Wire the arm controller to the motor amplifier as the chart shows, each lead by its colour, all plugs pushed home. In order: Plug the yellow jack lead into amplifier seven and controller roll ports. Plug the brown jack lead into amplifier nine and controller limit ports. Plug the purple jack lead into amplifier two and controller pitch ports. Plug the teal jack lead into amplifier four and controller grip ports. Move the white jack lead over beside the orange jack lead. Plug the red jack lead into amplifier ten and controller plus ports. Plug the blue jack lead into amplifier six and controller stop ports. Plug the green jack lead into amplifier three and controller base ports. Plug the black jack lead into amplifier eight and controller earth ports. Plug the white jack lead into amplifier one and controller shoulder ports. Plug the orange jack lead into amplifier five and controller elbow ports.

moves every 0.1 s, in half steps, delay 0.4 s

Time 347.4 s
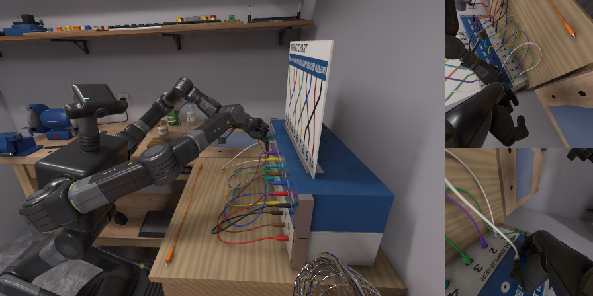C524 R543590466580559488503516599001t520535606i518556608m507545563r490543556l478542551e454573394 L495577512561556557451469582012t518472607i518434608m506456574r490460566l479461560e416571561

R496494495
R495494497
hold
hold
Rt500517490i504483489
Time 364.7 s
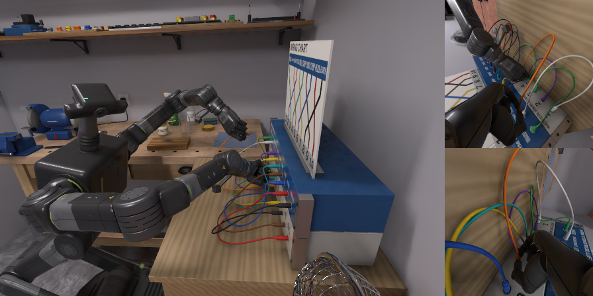C524 R538618429580558488504516599001t518535606i518557608m506545563r490543556l478542551e452579350 L520582469579556526491469595001t518465606i519443608m507454562r490457556l478458551e439562541

R513500491
R515500490
hold
hold
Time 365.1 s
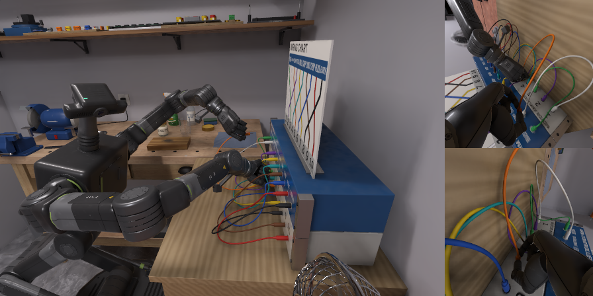C524 R539617429580559488504516599001t518535606i518557608m506545563r490543556l478542551e452579351 L520582469579556526491469595001t518465606i519443608m507454562r490457556l478458551e439562540

hold
R513500491
R515498490
R515498490
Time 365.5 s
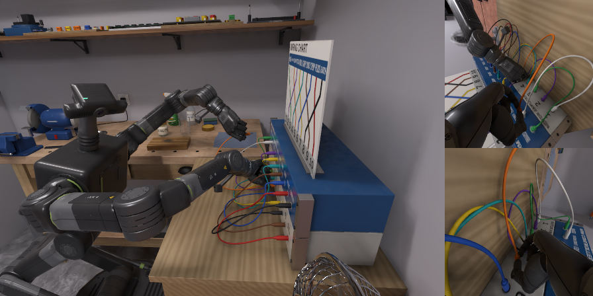C524 R539617429580559488504516599001t519535606i518557608m506545563r490543556l478542551e453580351 L520582469579556526491469595001t518465606i519443608m507454562r490457556l478458551e439562540

hold
hold
hold
R511498491
R512496492
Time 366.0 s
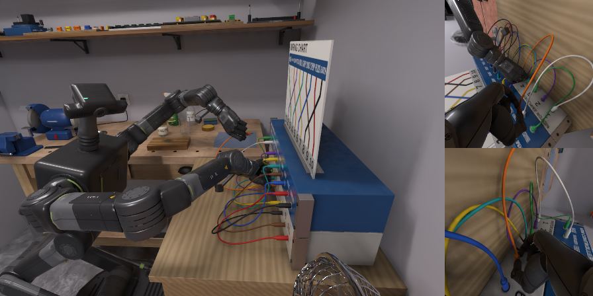C524 R540617429580559488504516599001t519536606i518557608m506545563r490543556l478542551e453580352 L520582469579556526491469595001t518465606i519443608m507454562r490457556l478458551e439562540

L499498498
hold
R506498492
R502498493
R496496498
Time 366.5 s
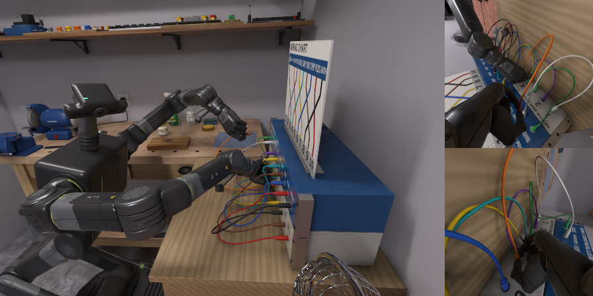C524 R540617429580559488504516599000t519536606i518557608m506545563r490543556l478542551e453580352 L520582469579556526491469595001t518465606i519443608m507454562r490457556l478458551e439562540

R493494501
R491494502
R493494501t501518489i504482488m500500499l501500499
Rt500514492i503485491r500501499l500501499
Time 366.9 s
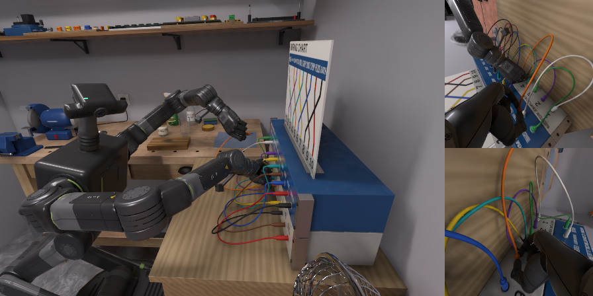C524 R540617429580559488504516599000t519536606i518557608m506545563r490543556l478542551e453580352 L520582469579556526491469595001t518465606i519443608m507454562r490457556l478458551e439562540

Rt500513492i503486491
Rt501515491i503484490
Rt501513492i503486491m500500501r500499501l501499501
R493496501t500505496i501495494m500499505r500498504l501498504
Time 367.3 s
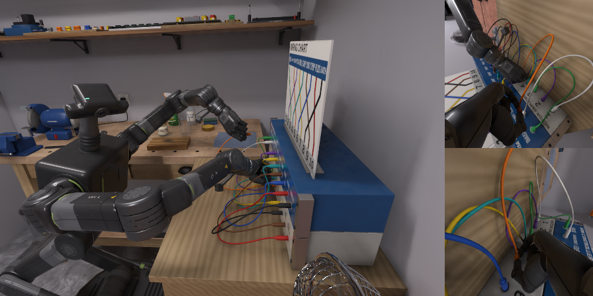C524 R540617429580558487504516599000t519536607i518557609m506545563r490543556l478542551e453579351 L521583469579556526491469595001t518465606i519443608m507454562r490457556l478458551e439562541

R493494501t500496500i500505497m500499508r500499506l501498505
Rt500492500i499509498m500499510r500498509l501498507
R494494500t500490501i499510501l501498506
R496496498t500494500i499506501m500499504r500498504l501499505
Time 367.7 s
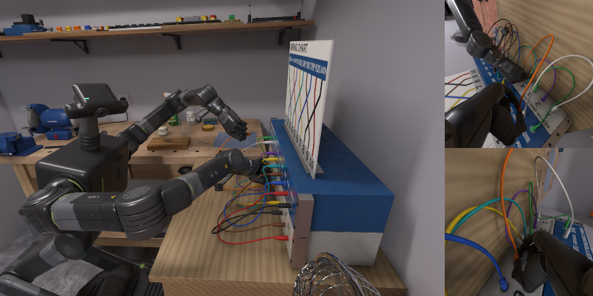C524 R540616429580558487504516599000t518536607i518557610m506545562r490543555l478542550e453579351 L520582469579556526491469595001t518465606i519443608m507454562r490457556l478458551e439562541

R494496500m500500502r500500502l500500504
R492494499r500500501l500500503
R480482499
R465468499497502500500e489472491 L497498497
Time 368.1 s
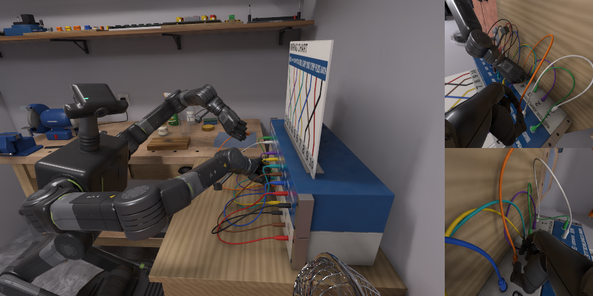C524 R539616429580558487504516599010t518530607i518564607m506544572r490541564l479539558e453579351 L520582469579556526491469595001t518465606i519443608m507454562r490457556l478458551e439562541

R449450496494506500500e484454490 L499498490500504500500
R437434491487510501500l500500499e478440493 L501500483500506500500
R429422485483514502500i500499500e472430498 L506502476500510500500
R425414481479516503500l500500498e468422506 L508504472500512500500
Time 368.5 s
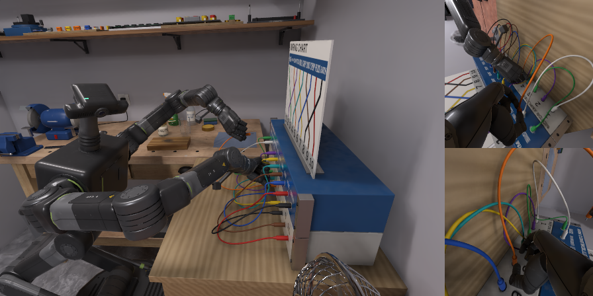C524 R538615429580559487504516599013t518527606i517567608m506544574r490540566l479539562e452578350 L520583469579556526491469595001t518465606i519443608m507454562r490457556l478458551e439562541

R425418472479518503500 L506502471498512501500
R430426463481520503500 L505502472500510500500
R437440443487524503500 L506504476500508500500
R447456421494526502500 L504502480500508500500
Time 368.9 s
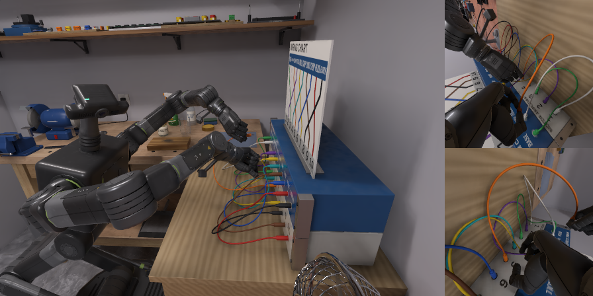C524 R526603427579557478510523597013t518527606i517567608m506544574r490540566l479539561e447566348 L521583466580556523494469595001t518465606i519443608m507454562r490457556l478458551e441562539

R451468404500526500500e451480444 L504500483500506500500
R455474396503528500500e448486437 L502498485500506500500e505496490
R455476393503528500500e446492438 L501500486
R458478394504528499500e448500440 L501498489500504500500
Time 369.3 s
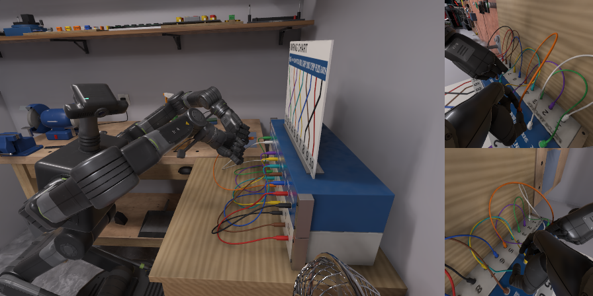C524 R513588419574554461522535591013t518527606i517566608m506544574r490540566l479539560e440554347 L523584461581556517501469595001t518465606i519443608m507454562r490457556l478458551e443563537

R458478394503528497500e446506441 L502502487500504500500
R459478395503530497500e447508445 L502500487500506500500
R461480404503528500500e451510453 L506504489497506500500
R467482420503522500500e459510462 L516506491493504501500
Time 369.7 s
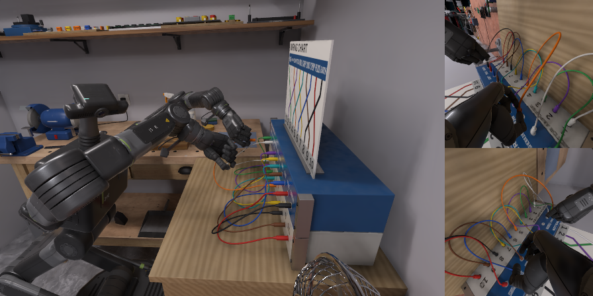C524 R504583399566555448539534586013t518527606i517566608m506544574r490540566l479539560e430551334 L524584458581556514505469595001t518465606i519443608m507454562r490457556l478458551e444562535

R477488446500514500500 L527514495487502501500
R486492472500508500500 L539520496482500500500
R495496491 L541524499480500501500
L531518499483500502500
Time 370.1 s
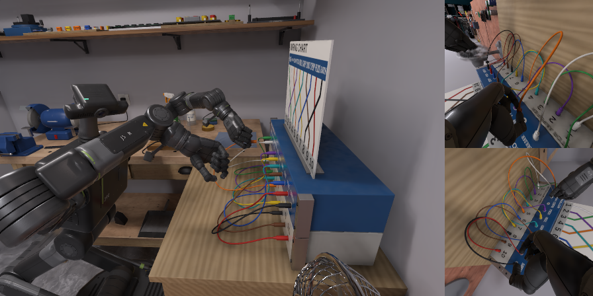C524 R496579378556555438555531578013t518527606i517566608m506544574r490540566l479539560e418552322 L525585455582557511509469595001t518465606i519443608m507454562r490457556l478458551e446563534

R498496501 L516508500
hold
L498496501499500498500
hold
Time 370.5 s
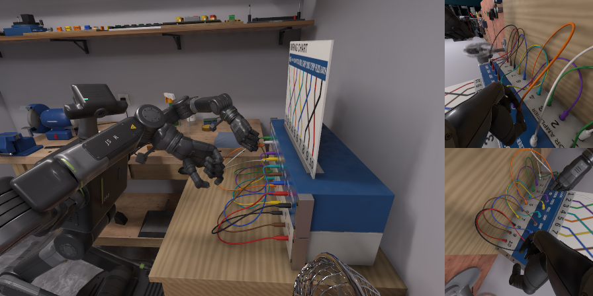C524 R493578370552556435560531574013t518527606i517566608m506544574r490540566l479539560e414554319 L532589454581558504509480598001t518465606i519443608m507454562r490457556l478458551e449569533

hold
hold
hold
L497498500
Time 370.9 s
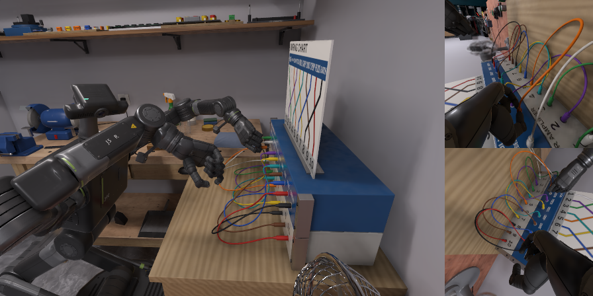C524 R492577370551556435560531574013t518527606i517566608m506544574r490540566l479539560e414553319 L535591454581558502509484598001t518465606i519443608m507454562r490457556l478458551e450571533

Lt499494497i501507495m500500501
hold
hold
hold
L506498500500500503500
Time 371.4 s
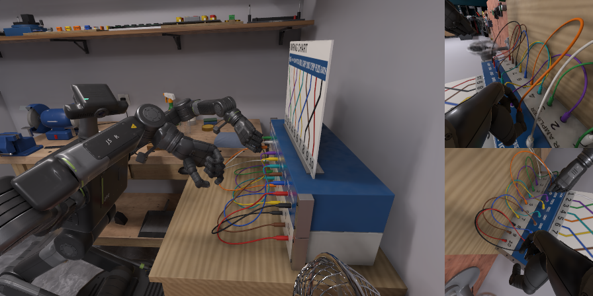C524 R493577370551556435560531574013t518527606i517566608m506544574r490540566l479539560e414553319 L535591454581558502509484598001t518465606i519443608m507454562r490457556l478458551e450571533

L511498501501500504500
L514498498501500504500t500495498i501507496
L511498498
L510498499i501506497
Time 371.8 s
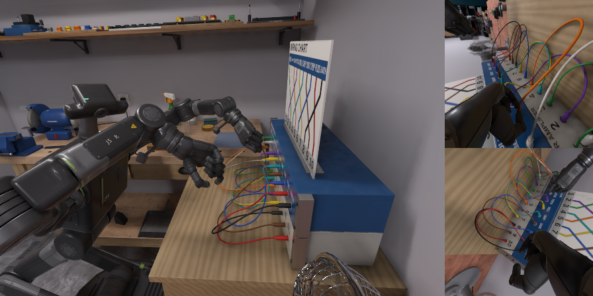C524 R493577370551556435560531574013t518527606i517566608m506544574r490540566l479539560e414553319 L535591454581558502509484598002t517465606i518443608m507454563r490457556l478458551e450571533

L506498500t501495498
hold
hold
L503498500
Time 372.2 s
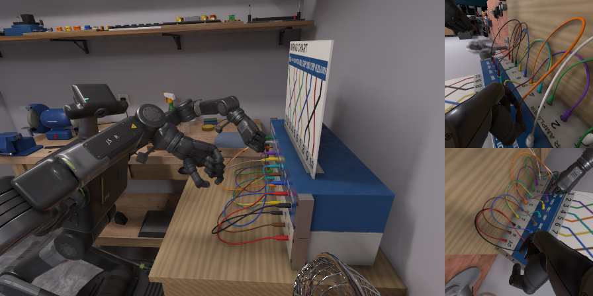C524 R493577370551556435560531574013t518527606i517566608m506544574r490540566l479539560e414553319 L537591454580560502510484598002t517465606i518443608m507454563r490457556l478458551e451571531

L506498500
hold
Lt500494497i501507496
Lt500492496i502508495
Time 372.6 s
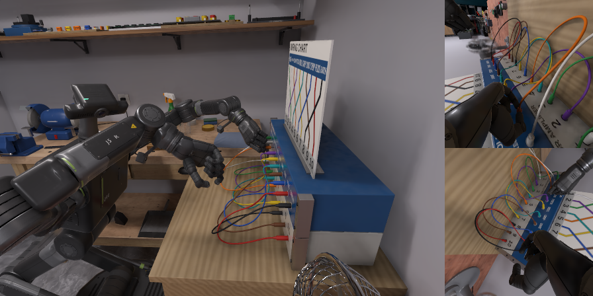C524 R493577370551556435560531574013t518527606i517566608m506544574r490540566l479539560e414553319 L538591454580560502510484598002t517465606i518443608m507454563r490457556l478458551e452571530

Lt500491496i502509495
Lt500490495i502511494
L504500502t502484491i503516489m500501500r500500501
L510500502t502480489i504519487
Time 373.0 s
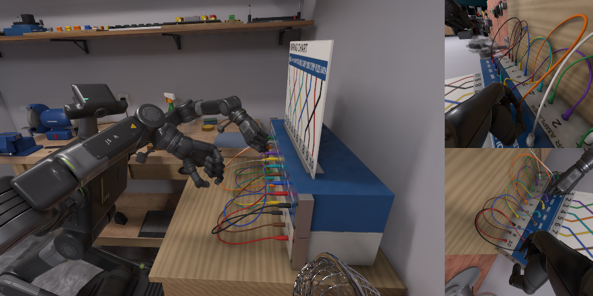C524 R492577370551556435560531574013t518527606i517566608m506544574r490540566l479539560e414554319 L539591454580560502510484598002t518465606i518443608m507454563r490457556l478458551e452572530

L513500502t502479488
hold
Li504520486r500500499
hold
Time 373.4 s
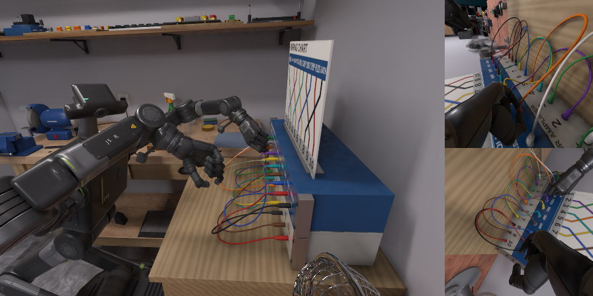C524 R492577370551556435560531574013t518527606i517566608m506544574r490540566l479539560e415554319 L539591454580560502510484598001t518465606i518443608m507455563r490457556l478458551e452572530

hold
L510500502
L513498502
L513498502
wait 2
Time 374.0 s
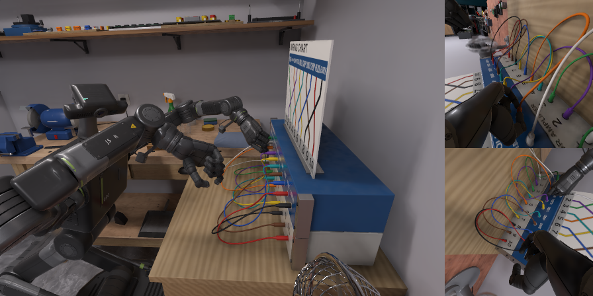C524 R492577370551556435560531574013t518527606i517566608m506544574r490540566l479539560e415554319 L540591454580560502510484598001t518465606i519442608m507455563r490457556l478458551e453572529

hold
hold
hold
L513500502
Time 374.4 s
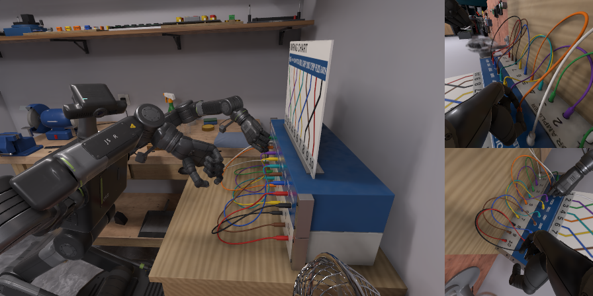C524 R492577370551556435560531574013t518527606i517566608m506544574r490540566l479539560e415554319 L541591454580561502510484598001t518465606i519442608m507455563r490457556l478458551e453572528

L515502502
hold
hold
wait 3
L511500504
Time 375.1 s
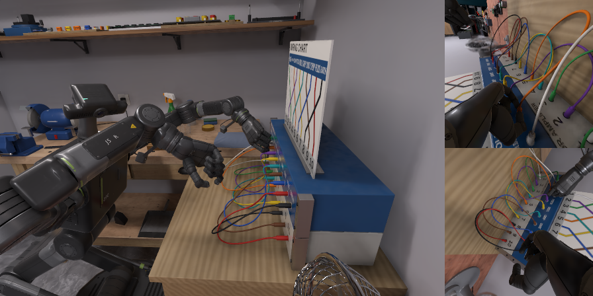C524 R492577370551556435560531574013t518527606i517566608m506544574r490540566l479539560e415554319 L542591453580560502510484598001t518465606i519442608m507455563r490457556l478458551e454572528

hold
L514500504
L511500504e502496496
L508500503e497496500
L500500503e498496501
L496496501e495496504
L490494501
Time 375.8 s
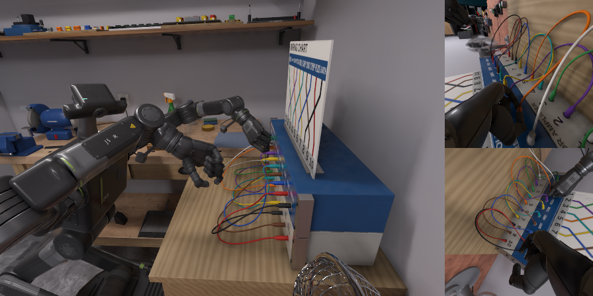C524 R492577370552556435560531574013t518527606i517566608m506544574r490540566l479539560e415554319 L542591453580560501510484598001t518465606i519442608m507455563r490457556l478458551e454573528

hold
Lt501484490i503517489m500499499
hold
Lt502482488i504518487
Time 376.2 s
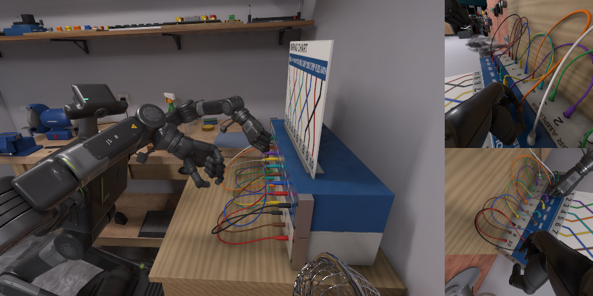C524 R493578370551556435560531574013t518527606i517566608m506544574r490540566l479539560e415554319 L542591453580560502510484598000t518464606i519443608m507455563r490457556l478458551e453571528

Lt503480486i504520485
Lm500500501
hold
Rt499494500i499506500 Lt501489494i502511493
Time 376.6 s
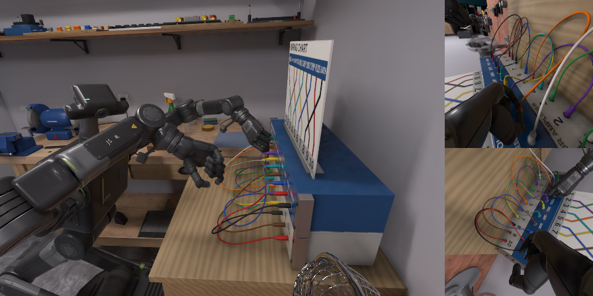C524 R493577370551556435560531574013t518527606i517566608m506544574r490540566l479539560e414554319 L541591454580560502510484598001t517464607i519443609m507454562r490457556l478458551e453571528

Rt499491500i499509500 L493494501t500500499i500501500m500500499
Rt499492500 Lt500501500i500499500m500500499
Rt499496500 L491494502t500502500i500498500
L493496501t500503500i500497499
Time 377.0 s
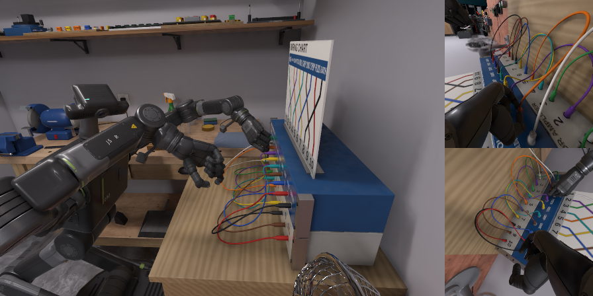C524 R493577370551556435560531574013t518527606i517566608m506544574r490540566l479539560e414554319 L541591453580560502510484598001t517464607i518443609m507454563r490457556l478458551e453571528

Lt500504500i500497500
L496496501t500508501i499492500m500501505r500502504l500502504
L493492501t499511500i498487499m500501506l500501503
R496496498 L481484503t499510499i498487499m500502508r500502507l501502506
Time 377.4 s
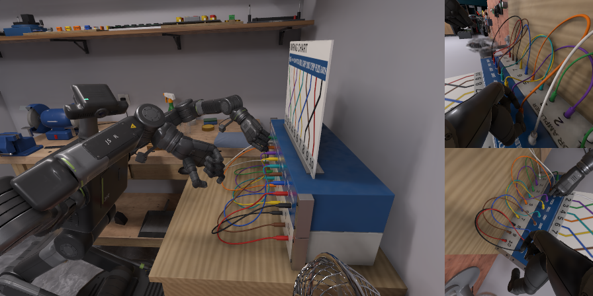C524 R492577370552556435560531574026t516519606i516575608m506544574r490540566l479539560e414554319 L540590454580560502510484598003t517465607i518441609m507454562r490457556l478458551e452571529

R493494495 L466472506503498500500t500508500m500501507r500500504
R485488489500498500500 L447464515509494498500m500500505r500500504l500500503
R475478477500494500500 L427458523516488497500m500500504l500500502e464456523
R467470468500490500500 L415460534523484496500t500501500r500500502l500500502e454448527
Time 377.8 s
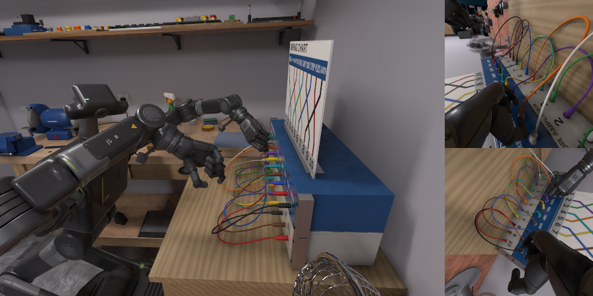C524 R493577370551556435560531574026t516519606i516575608m506544574r490540566l479539560e414554319 L539589454580560502510484598017t516475607i517431608m507456567r490459559l478460554e452570529

R463468461500490500500e468528467 L410460543526478496500e450446525
R468472467500490500500e478530472 L413466555521474497500r500501501e450458528
R479482476500494500500 L420470567513470499500r500501501e448472535
R491488489 L428472579504468499500
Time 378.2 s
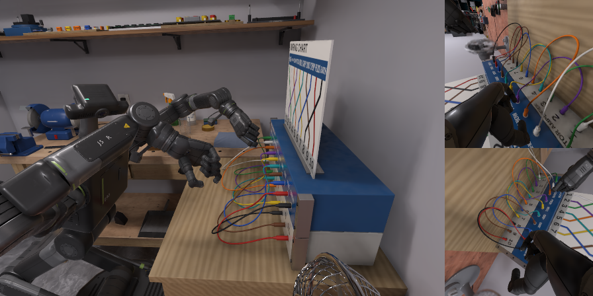C524 R490575367553556436558531575026t516519606i516575608m506544574r490540566l479539560e412554317 L528583457580559511504477597025t517481607i516425608m507456574r490459564l478461558e447565533

L432474586497466500500
R497496503 L434474586496466501500
L436476582496466501500e457514542
L446478568496472501500e474522534
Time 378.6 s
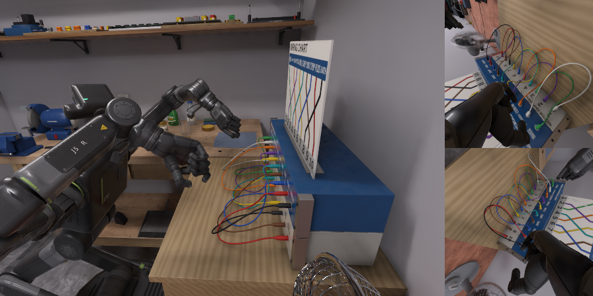C524 R485570361557556440554531579026t516519606i516575608m506544574r490540566l479539560e406559311 L511576469578554532486465593025t516481607i516425608m507457574r490460566l478461559e437557540

L463484548497480500500e490524522
L480490528497486500500e499518511
L491496511
hold
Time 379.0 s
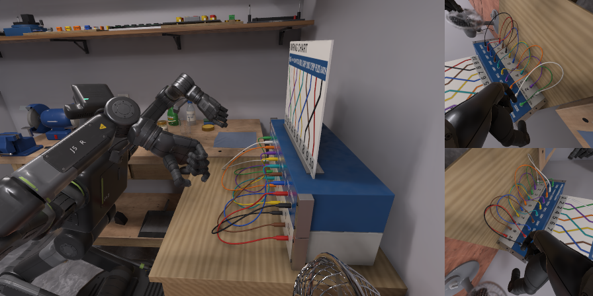C524 R484570361557556439554531578026t516519606i516575608m506544574r490540566l479539560e406559311 L498571486569555547466468588025t516481607i516425608m507457574r490460566l478461559e426558549

L497498500
hold
hold
hold
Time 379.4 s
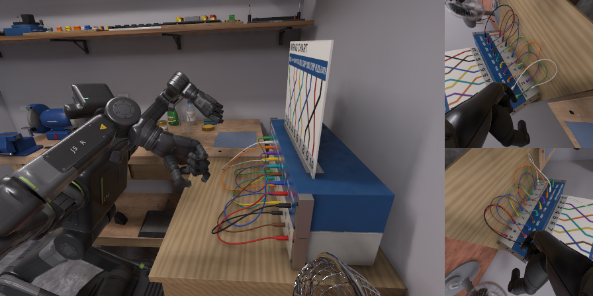C524 R485570361557556439554531578026t516519606i516575608m506544574r490540566l479539560e406559311 L494570492565556551459470586025t516481607i516425608m507457574r490460566l478461559e424562552

hold
hold
hold
hold
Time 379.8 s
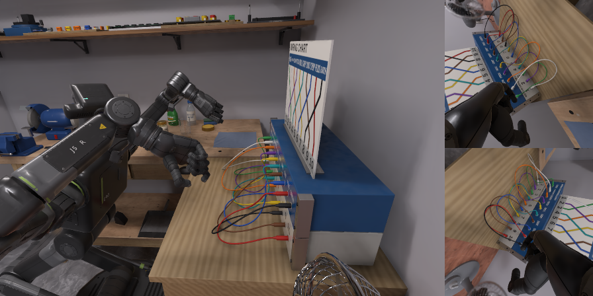C524 R484570361557556439554531578026t516519606i516575608m506544574r490540566l479539560e406559311 L494570492565556551459469586025t516481607i516425608m507457574r490460566l478461559e424561552

hold
hold
hold
hold
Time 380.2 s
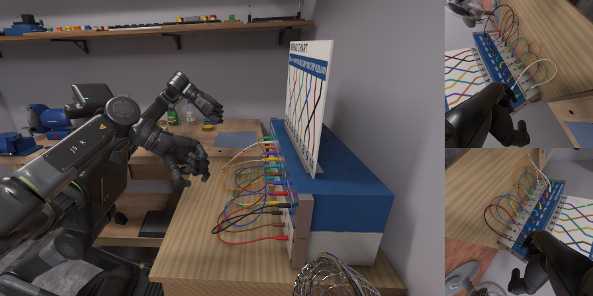C524 R484570361557556439554531578026t516519606i516575608m506544574r490540566l479539560e406559311 L494570492565556551459469586025t516481607i516425608m507457574r490460566l478461559e424561552

done
